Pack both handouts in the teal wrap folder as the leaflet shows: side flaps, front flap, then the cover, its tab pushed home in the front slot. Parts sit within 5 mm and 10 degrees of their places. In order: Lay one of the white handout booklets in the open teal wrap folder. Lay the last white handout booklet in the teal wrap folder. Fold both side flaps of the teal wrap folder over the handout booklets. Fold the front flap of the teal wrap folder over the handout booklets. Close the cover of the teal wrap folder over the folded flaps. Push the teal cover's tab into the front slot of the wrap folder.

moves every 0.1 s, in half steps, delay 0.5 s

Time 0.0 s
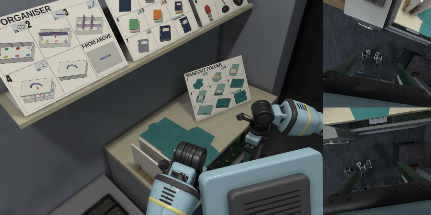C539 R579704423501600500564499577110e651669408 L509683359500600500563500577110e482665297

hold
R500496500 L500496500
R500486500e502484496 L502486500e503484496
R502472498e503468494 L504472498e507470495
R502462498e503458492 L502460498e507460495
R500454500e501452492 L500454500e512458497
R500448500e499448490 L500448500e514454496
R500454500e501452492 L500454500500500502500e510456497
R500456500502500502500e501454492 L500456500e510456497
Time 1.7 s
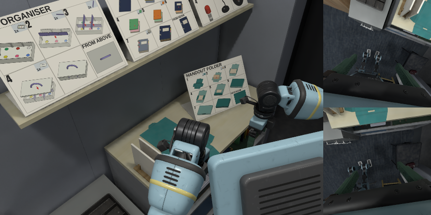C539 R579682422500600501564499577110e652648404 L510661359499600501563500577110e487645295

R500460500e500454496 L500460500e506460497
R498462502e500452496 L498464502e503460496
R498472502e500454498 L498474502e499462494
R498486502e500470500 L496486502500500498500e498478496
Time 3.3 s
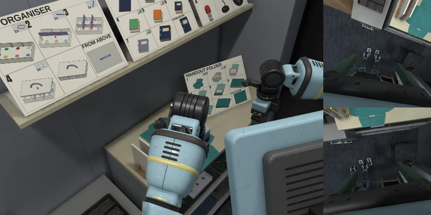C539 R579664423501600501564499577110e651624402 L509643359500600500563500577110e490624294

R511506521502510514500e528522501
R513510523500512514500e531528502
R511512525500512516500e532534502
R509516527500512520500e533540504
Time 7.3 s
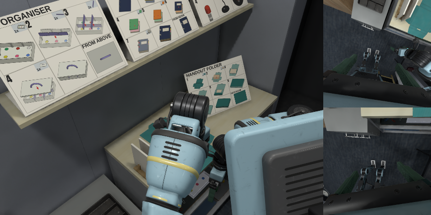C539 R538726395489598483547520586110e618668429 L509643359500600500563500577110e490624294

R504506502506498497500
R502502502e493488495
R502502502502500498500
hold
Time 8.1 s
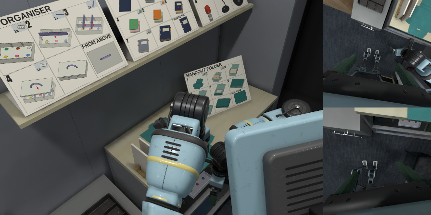C539 R540729396497600495543506590110e611660428 L509643359500600500563500577110e490624294

L459588493505492477460e440542455
L467582492506492479466e445548460
R502498500 L469578490504494481500
L464578488502494482500
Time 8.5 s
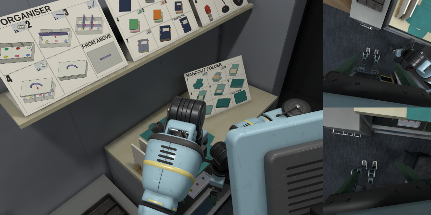C539 R540729396498600495544506590110e610659427 L507648359504600502563496578096e487626293

L464580486502492482500
L466580482502492482500
L465580476500492482500e467554458
L466580468498492484500
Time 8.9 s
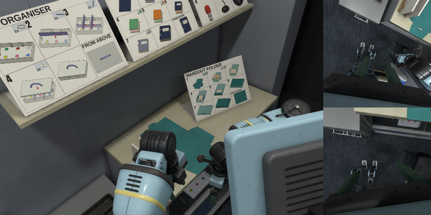C539 R540729396498600495544505590110e610659428 L499667358520598506556484581040e473637285

L469576459496490486500
L473566445493490493500
L479556428490492499500
L490534417487494508500
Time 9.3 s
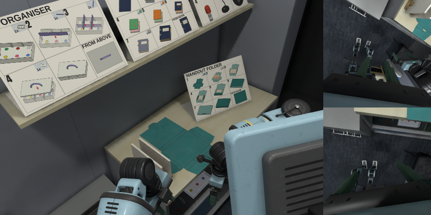C539 R540729396498600495544505590110e610659428 L491684354533594508549476584040e463651277

L499516407484496514500
L502504403484498518500e498476434
L500506401485500522500
L493514406488502522500
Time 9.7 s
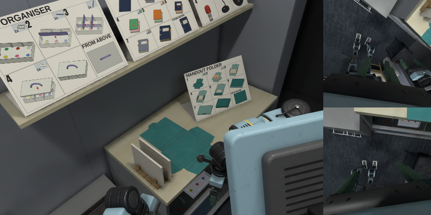C539 R540729396498600495544505590110e610659428 L484700344539592507541476588040e457661266

L485528411490504517500
L476544420493504513500
L472550437499504508500
L482534464
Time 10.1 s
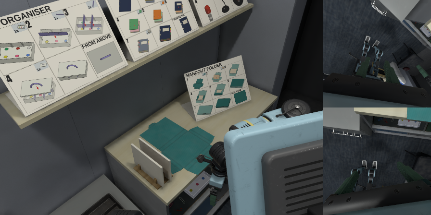C539 R540729396498600495544506590110e610660428 L483704324529596498540490591040e456661251

hold
L500500502498500500500
hold
hold
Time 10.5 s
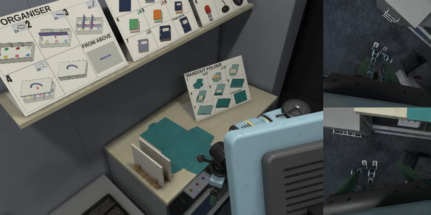C539 R540729396498600495544506590110e610660428 L479711306516598493543500590040e456662236

B503498498
B509493495
B516488491
B523483487
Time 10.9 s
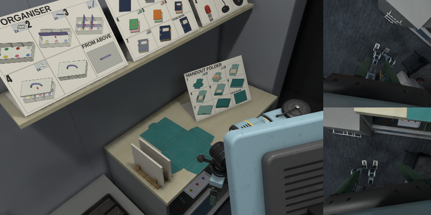C539 R540729396498600495544505590110e610660428 L478714303515598492543500590040e457665231

B529479484
B534476481
B539472479
B543468476
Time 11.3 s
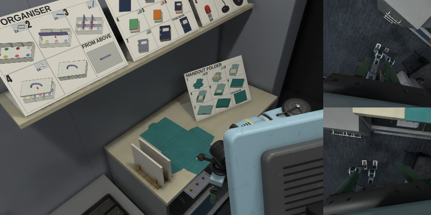C539 R540729398498600495544505589110e611660429 L477714306515599492544500590040e456665234

B546465474
B548464473
B550463472
B551462471
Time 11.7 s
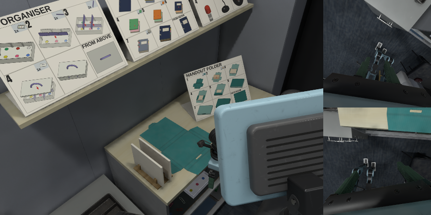C539 R542729417498600495549505587110e614660442 L474714328515599491549500587040e450665255

B552461470
B550462471
B549463472
B547465474
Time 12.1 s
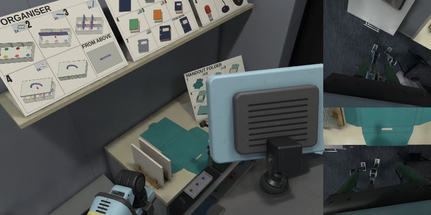C539 R547729445497600495556505583110e620660464 L472714363514598490555500583040e442665290

B544468476
B540471477
B535474480
B530477483
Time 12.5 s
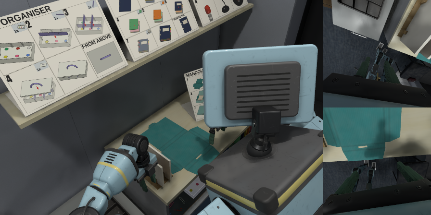C539 R555730476497600495563506577110e629660488 L473714400513598489563500578040e437665330

B525482486
B518487489
B512491493
hold
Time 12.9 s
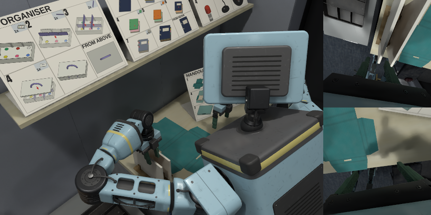C539 R563730501496600496568506573110e639660508 L476714431513598488568500573040e435665365

hold
hold
hold
hold
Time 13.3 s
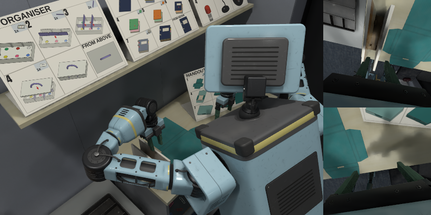C539 R569730514496600496571506570110e645660519 L479714447512598487571501570040e435665385

hold
hold
hold
L500516500
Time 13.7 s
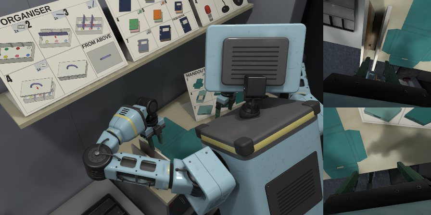C539 R569729513496600496571505570110e646660520 L479714447512598488571500570040e435665387

L498534500
L498542498
L498538498
L498532500
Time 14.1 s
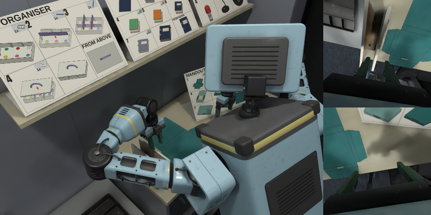C539 R569729514496600496571505570110e646660520 L479714448512598487571500570040e435665387

L500526500
L500522500
L500522500
L500522500
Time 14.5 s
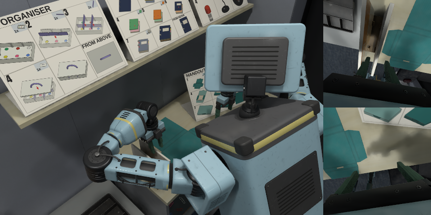C539 R569729514496600496571505570110e646660520 L479721448512598487571500570040e435667387

L500522500
L500514500
hold
hold
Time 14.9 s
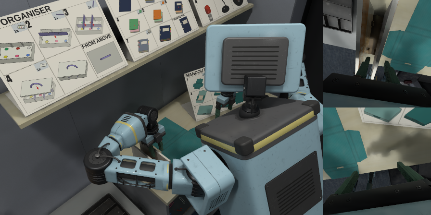C539 R569729514496600496571505570110e646660520 L479727448512598487571500570040e435670387

L500500500500500500460
hold
hold
hold
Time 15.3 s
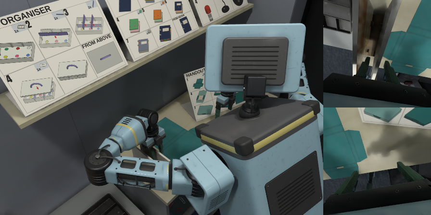C539 R569729514496600496571505570110e646660520 L479730448512598487571500570040e435672388

hold
hold
hold
hold
L500484500
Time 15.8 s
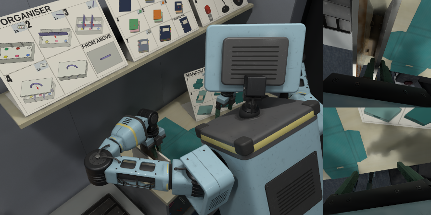C539 R569729514496600496571505570110e646660520 L479730448512598487571500570009e435672388

L500470500
L500464500
L500458500e502478500
L500434500e502466496
L500416500e504464500
L500442502e502476500
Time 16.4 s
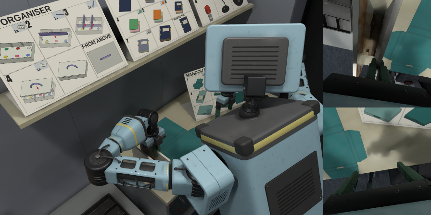C539 R569729514496600496571505570110e646660520 L479729448512598487571500570008e435672387

L500480502
L500500500
hold
L500500504502498500500
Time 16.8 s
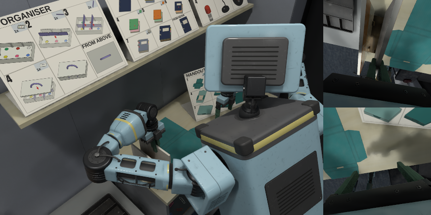C539 R569729514496600496571505570110e646660520 L479719448512598487571500570008e435667387

L496510521510488499500
L495518541518476498500
L494522553522472499500
L495522561522472499500
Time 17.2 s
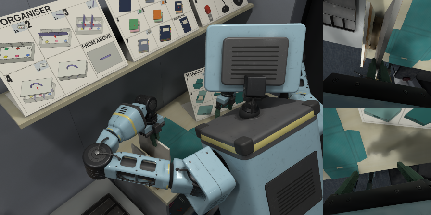C539 R569729514496600496571505570110e646660520 L479711448512598487571500570008e435664387

L500522566522472499500
L502520570522472499500
L505520574524474499500
L508518580524474499500e506504534
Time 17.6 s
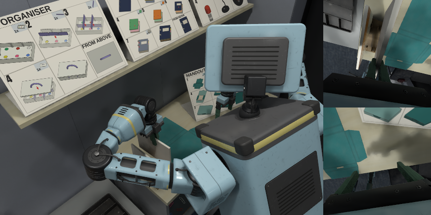C539 R569729514496600496571505570110e646660520 L478713452514599495565495576008e435665387

L512518581524472499500
L516518581524472501500
L520520580524474501500
L524518580524474501500
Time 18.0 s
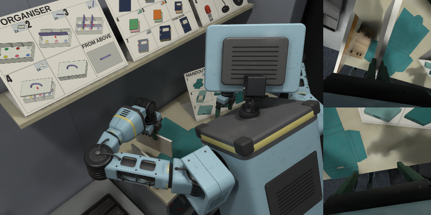C539 R569729514496600496571505570110e646660520 L478718466514598514547481586008e435668390

L527516573524474501500
L532516565524474501500e518514548
L537516556524474501500e520516548
L540516548524474501500e522524548
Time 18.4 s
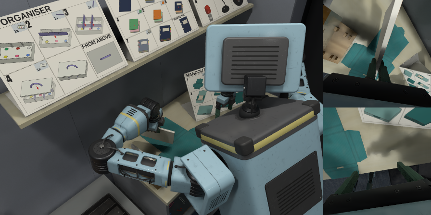C539 R569729514496600496571505570110e646660520 L481723483509594533529466589008e437670398

L542516535524474501500e524530546
L547516525526474501500
L550514512526474501500e527550541
L550512500524474501500e531566537
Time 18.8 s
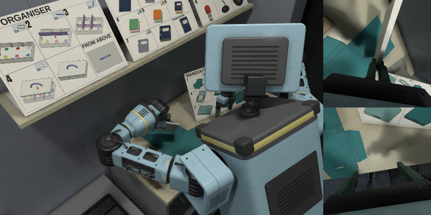C539 R569729514496600496571505570110e646660520 L486726499501587550512450586008e441673409

L549510490523474503500e536588530
L550510482523476503500e545612519
L541510475520480502500e543612505
L531506474516484502500e540590499
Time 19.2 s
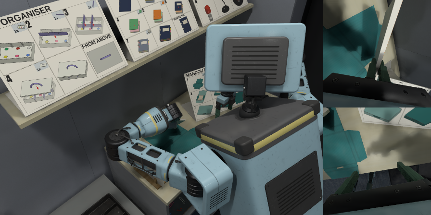C539 R569729514496600496571505570110e646659520 L495730507489576564496435576008e446680419

L527506477512486503500e540574499
L531506474514486500500e546572497
L539508459518482502500e560586493
L498502498500500500500
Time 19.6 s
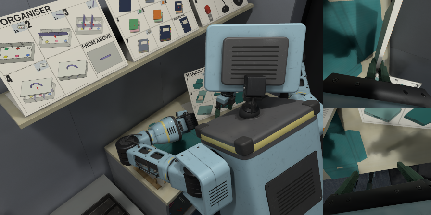C539 R569729514496600496571505570110e646660520 L506733506475564573483423562008e454698426

R498500500
hold
hold
hold
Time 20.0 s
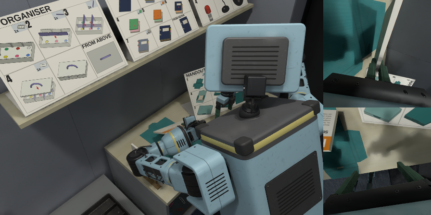C539 R569729514496600496571505570110e646659520 L512733501466555576477417550008e462715426

L500498500500500500500
L500490500
L500486500
L500480500
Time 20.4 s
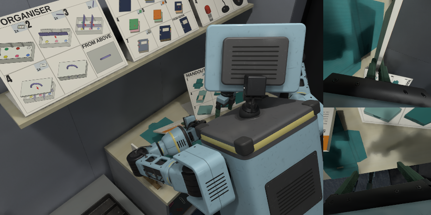C539 R569729514496600496571505570110e646660520 L512733501466555576477417550008e462715425

hold
hold
hold
hold
L500498500
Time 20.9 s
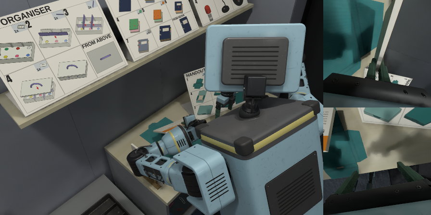C539 R569729514496600496571505570110e646660520 L512731501466555576477417550008e462714426

R500490498e506524503 L502486502502500502500e533558476
R498470500502500502500e510546503 L504466503e584612446
R500502500500500500500e498494500 L498504498500500502500
L496498500
L498498496500500500500
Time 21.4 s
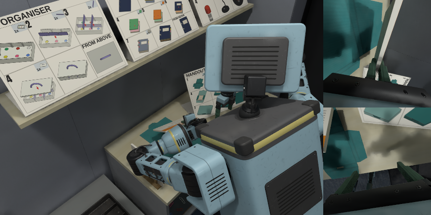C539 R569729514496600496571505570110e646660520 L512730501466555576477417550008e462714426

hold
hold
hold
L500500500
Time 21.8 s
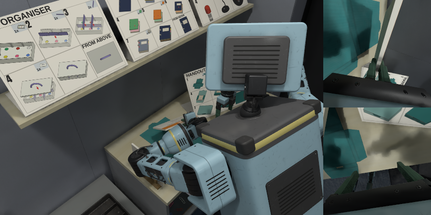C539 R569728514496600496571505570110e647664521 L512727502466554577478416549008e463715425

R502500500 L502500500 B500500501
R504500500500502500500 L504500502500502500500 B500499503
R506500499 L506502503 B500498505
R508500497500502500500 L506502503500504500500 B500497507
